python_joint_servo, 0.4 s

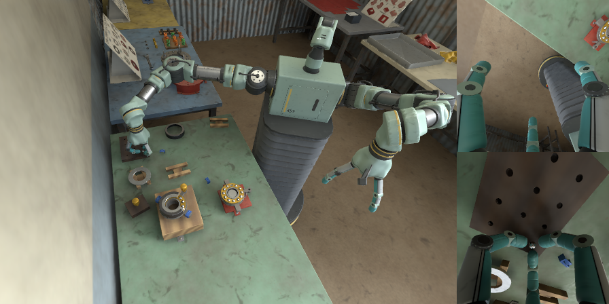R joints 55 93 -69 77 -112 92 18, 307 -689 20, 0 0 -100, -48 88 0, 22, tips 0 -19 132, 16 9 132, -16 9 133. L joints 122 18 -101 68 -106 126 -85, 543 108 331, 0 0 -100, 0 -100 0, 142, tips 0 82 147, 71 -41 147, -71 -41 147. Torso joints 341. Base. Camera 1014 -247 928, -66 -4 -75, -15 99 7
right.servo_j([0.962, 1.630, -1.208, 1.352, -1.958, 1.597, 0.314])
right.gripper.move(0.022)
right.move_thumb(0.000, -0.019, 0.132)
right.move_index(0.016, 0.009, 0.132)
right.move_middle(-0.016, 0.009, 0.133)
left.servo_j([2.134, 0.311, -1.756, 1.184, -1.853, 2.206, -1.478])
left.gripper.move(0.142)
left.move_thumb(0.000, 0.082, 0.147)
left.move_index(0.071, -0.041, 0.147)
left.move_middle(-0.071, -0.041, 0.147)
torso.move(0.341)
base.move(0.000, 0.000, 0.000)

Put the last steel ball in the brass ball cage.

right.servo_j([0.959, 1.628, -1.211, 1.352, -1.956, 1.588, 0.320])
right.gripper.move(0.013)
right.move_thumb(0.000, -0.014, 0.132)
right.move_index(0.013, 0.007, 0.132)
right.move_middle(-0.012, 0.007, 0.133)
